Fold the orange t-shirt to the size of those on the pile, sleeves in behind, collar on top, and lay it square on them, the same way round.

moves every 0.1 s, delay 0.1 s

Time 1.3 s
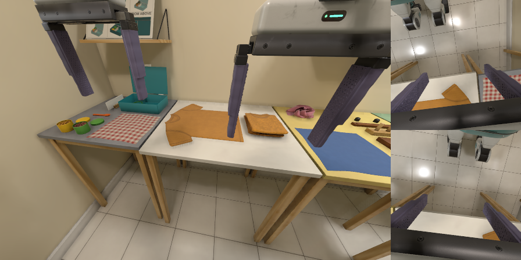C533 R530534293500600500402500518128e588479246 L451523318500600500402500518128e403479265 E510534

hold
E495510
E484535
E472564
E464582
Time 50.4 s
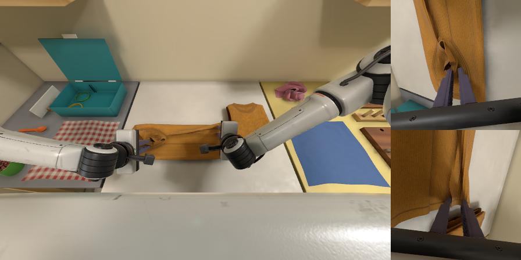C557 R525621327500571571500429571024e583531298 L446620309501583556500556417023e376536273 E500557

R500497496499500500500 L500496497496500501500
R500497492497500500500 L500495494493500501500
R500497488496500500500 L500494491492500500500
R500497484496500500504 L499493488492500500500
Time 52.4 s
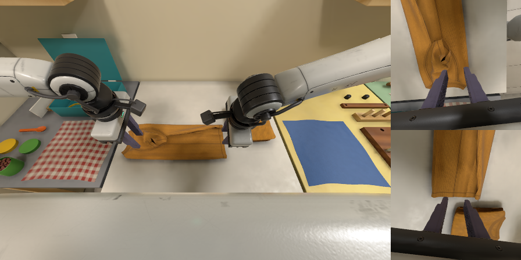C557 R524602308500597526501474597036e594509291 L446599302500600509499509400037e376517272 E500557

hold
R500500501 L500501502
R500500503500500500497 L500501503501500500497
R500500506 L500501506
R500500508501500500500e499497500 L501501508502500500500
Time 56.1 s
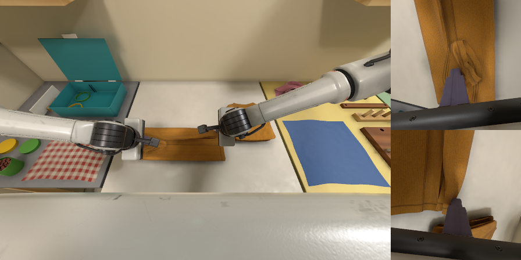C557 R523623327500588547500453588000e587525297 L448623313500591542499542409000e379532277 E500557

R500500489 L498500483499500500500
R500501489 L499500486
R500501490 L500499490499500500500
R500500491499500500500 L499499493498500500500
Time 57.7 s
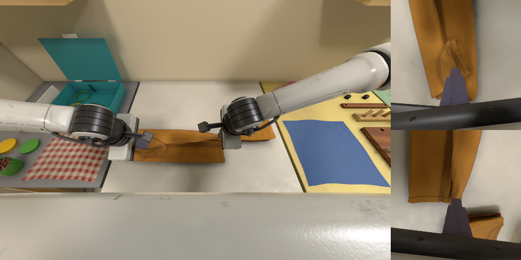C557 R523614316500594535500465594000e590517295 L447614303500597526499526403000e376526274 E500557

R500499500
hold
hold
hold
R500500499498500500510 L497500502498500500510
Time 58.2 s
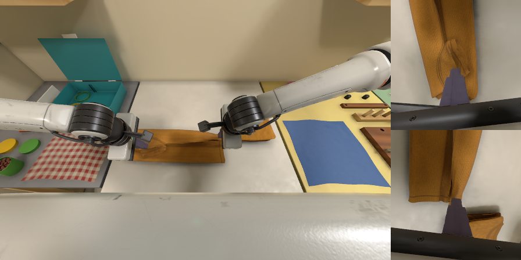C557 R523613315500594535500465594000e590517294 L447613303500597526499526403000e376526274 E500557

R500500499495500500518 L493500504496500500523e495495495
R500500499492500500500 L487500506494500500500e494494492
R500500498490500500532 L483500507492500500540e492494490
R500500497488501500500 L481499508491500500500
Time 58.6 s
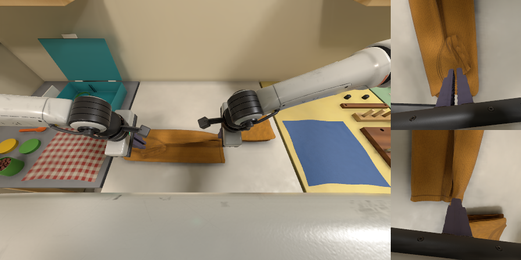C557 R523614315500596528500472596001e591517294 L444614304500598521499521402017e375524272 E500557

R500499497488500500521 L481499509491500500519
R500499497488500500500 L481499509492500500500
R501499497489500500506 L482499508492500500507
R500499497491500500500 L486499506494500500500
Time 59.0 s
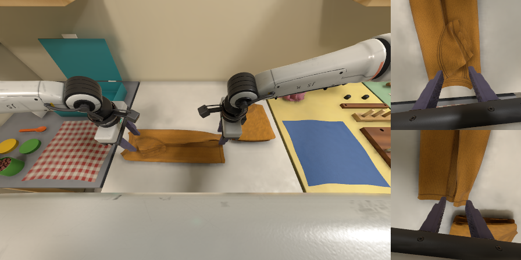C557 R523613314500600510501490600044e591517294 L436613308501600507499507400057e373523268 E500557

R499500498494500500500 L492499504496500501500
L496499502498500501500
R500500500 L499500501
hold
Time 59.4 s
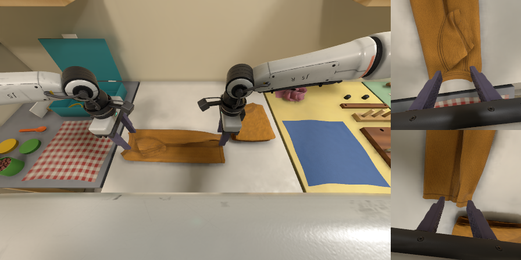C557 R523613313500600500501500600050e590518295 L431613310500600500499500400064e373523268 E500557

hold
R500504497506500500490 L501507500500500500503
R499509494511500500500 L501514500
R499512495513500500500 L500517500
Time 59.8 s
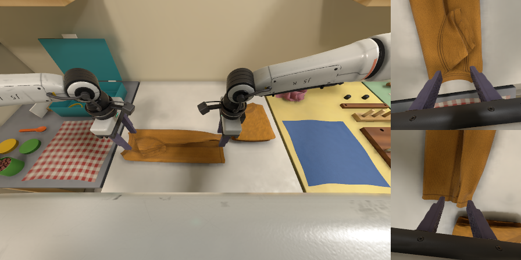C557 R523615312500600506500494600050e591518294 L431615310500600500499500400064e373524269 E500557

R499513498512500500500 L500517500
R499514499507500500500 L500516500
R500514500e495505503 L500514500
R500511500 L500510501
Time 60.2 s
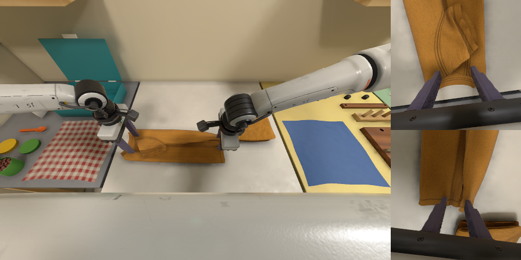C557 R522620311500598520500480598040e589520295 L431623310500600500499500400067e374527270 E500557

R500509500 L500507500500499500497
R500507500 L500506500500500500508
R500505501 L500505500
R500504500 L500503500
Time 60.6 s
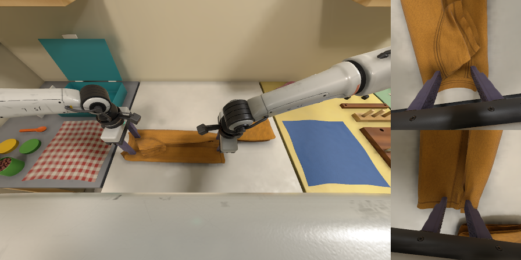C557 R523624311500598520500480598040e588522296 L431626310500600500499500400065e374528271 E500557

R500504500 L500503500
hold
hold
hold
hold
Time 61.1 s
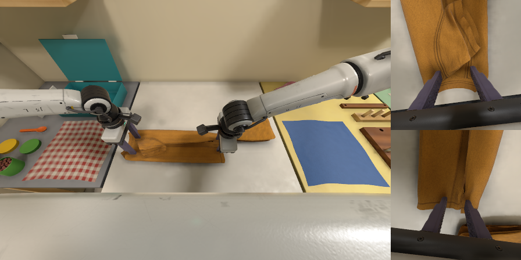C557 R522625311501598520500480598040e588523297 L431626311500600500499500400065e375529272 E500557

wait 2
R500503501499500500504 L500502501500499500505
R500503502498500501508 L500502502500499500508
R500503503497500501500
R501503503498500500512 L500502502500500500505
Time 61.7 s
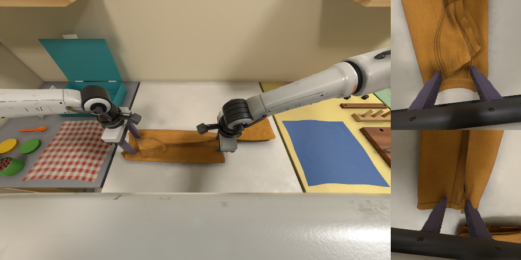C557 R522625312500598518500482598040e588523296 L432626311500600500500500400072e375529272 E500557

R500503503498500500500 L500502502
R500503502498500500505 L500502502499500500504
R501503502498500500500 L500502503
R501503502498500500504 L500502502500500500504
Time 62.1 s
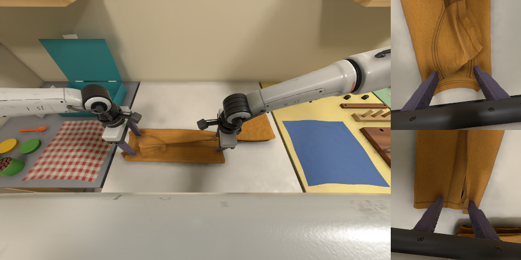C557 R522625313500599515500485599057e588523296 L432626312500600500500500400081e375529272 E500557

R501503502 L499502502
R500503502499501500505 L499502502500500500504
R500503503498500500500 L499502503
R500503502499500500504 L500502502500500500504
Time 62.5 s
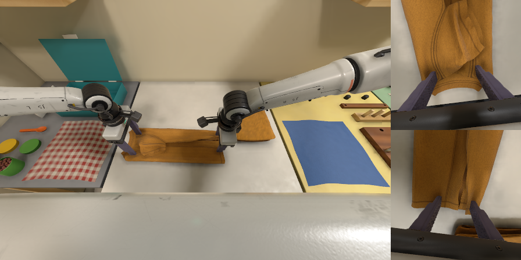C557 R522625314500599512501488599065e588523296 L432626313500600500500500400088e375529273 E500557

R500503503500500500500 L500502503
R501503503499500500504 L500502502500500500504
L500502502
R500503503500500500504 L499502502500500500504
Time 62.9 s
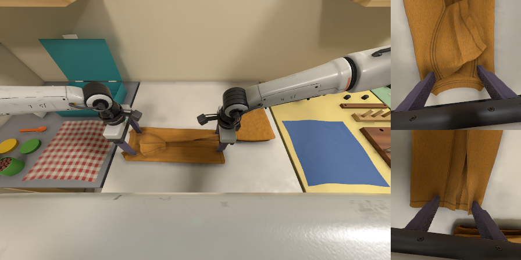C557 R522625315500600509501491600073e588523297 L432626314501600500500500400096e376529273 E500557

R500502504500500500500 L499502503
R500502503499500500504 L500502502500500501504
R501503504 L500502503
L499502502500500500500e502497502
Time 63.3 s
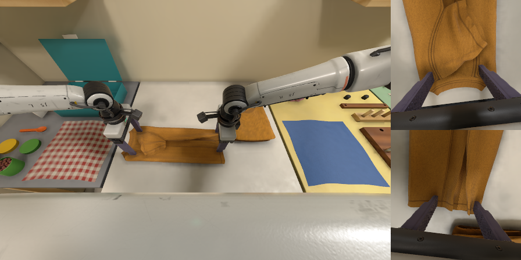C557 R522625316500600507501493600081e588524297 L432626315500600500500500400104e376529274 E500557

hold
R500502502
L500502501
hold
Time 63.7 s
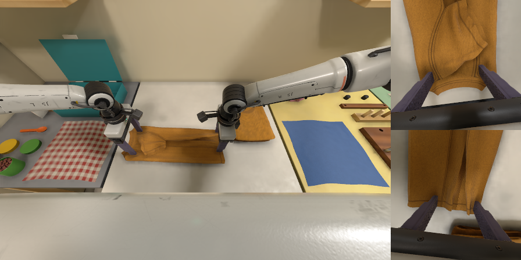C557 R522626316500600507501493600082e588524297 L431627315500600500500500400104e376528274 E500557

hold
R501503501499500500500
R500503501498500500500
R500503502498500500500
R501503502498500500505
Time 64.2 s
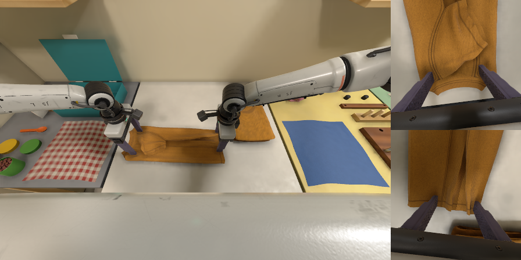C557 R522626316500600505500495600082e587524297 L432627315500600500500500400104e377528274 E500557

R501503502498500500500
R501503502499500500508
R500503502
R500502502500500500504
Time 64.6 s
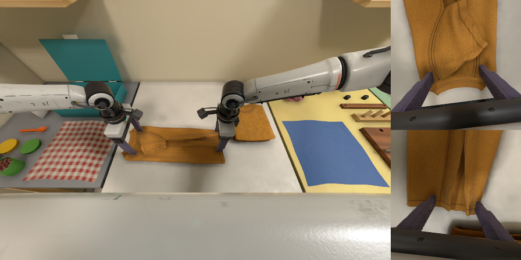C557 R522626317500600502500498600089e587525297 L432627315500600500500500400104e377528274 E500557

R501502502
R501502502501500500503
hold
R500502502500500500503
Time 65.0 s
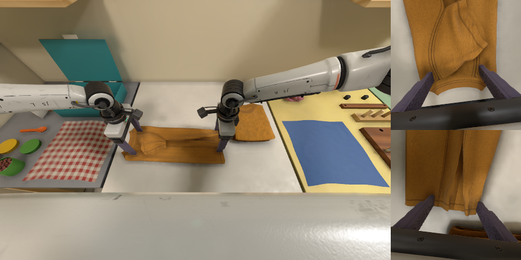C557 R522626318500600501500499600096e587525297 L432627315500600500500500400104e377528274 E500557

R500502503
R501502503
hold
hold
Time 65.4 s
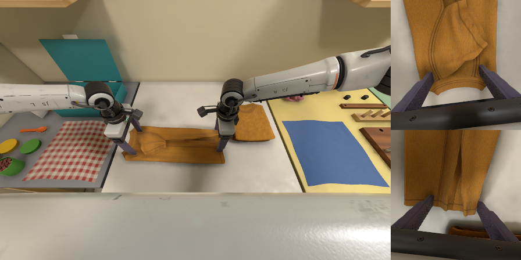C557 R523626318500600501500499600100e587526297 L432627315500600500500500400104e377528274 E500557

R500502501
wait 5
R500501501
R500500501 L500501500
R500498501 L500499500
R500496501 L500497501
R500494501 L500494501
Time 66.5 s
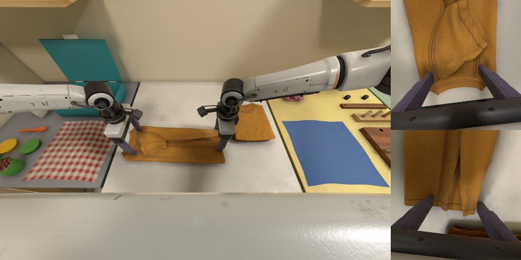C557 R523626318500600501500499600099e587525297 L432626315500600500500500400104e376528274 E500557

R500493500 L500492500
R500491500 L500491500
R500490500 L500490500
R501489500 L500490500
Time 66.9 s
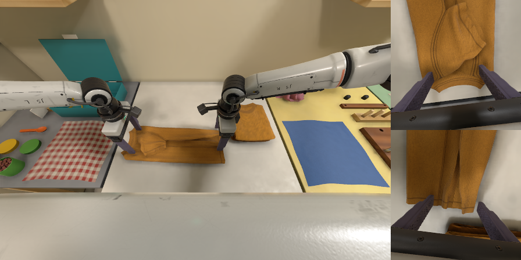C557 R522623319500600501500499600099e588524297 L432623315500600500500500400104e376527273 E500557

R500489500 L500489499
R500489500 L501488500
R500489500500501500497 L501489501500499500495
R500491500501505500500 L502491500499495500500
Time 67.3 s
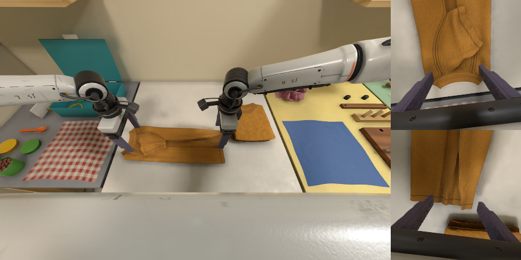C557 R523618319500600501500499600099e589521296 L432618315500600500500500400104e375525272 E500557

R499493499501509501500 L504491501499490500490
R499494497501512502494 L508492503500486500500
R499494494502515502488e502491497 L511492505499484501494
R498494492502516502500e502492497 L515493507499483501500e511494513
